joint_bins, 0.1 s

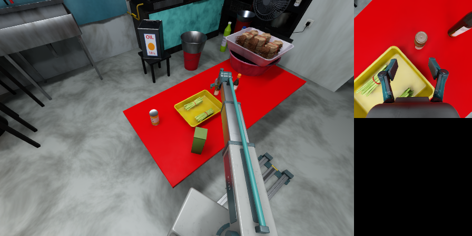R joints -23 83 217 160 1 -52 -2, 922 377 145, 47 22 -85, 42 -91 0, 74. Torso joints 395. Base. Camera 18 207 926, 51 30 -81, 51 -86 0

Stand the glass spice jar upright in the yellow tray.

129 128 131 131 127 128 129 202 128 128 128 128
